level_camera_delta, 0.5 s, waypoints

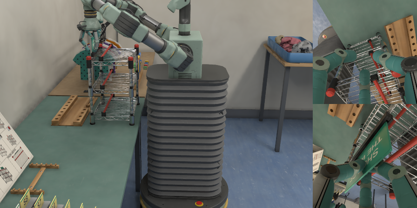R -342 407 2115, -1 95 -33, 100 0 -2, 0, tips 0 -7 146, 4 5 145, -5 5 144. L -310 398 1829, 0 100 0, -100 0 -7, 30, tips 0 23 147, 20 -11 147, -20 -12 147. Base. Camera 850, 0 35 94, 100 0 0

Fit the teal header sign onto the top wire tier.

R500509501506500500551t500535472i464476456m536477459 L500500500500500500499i500500500m500500500 B500500500
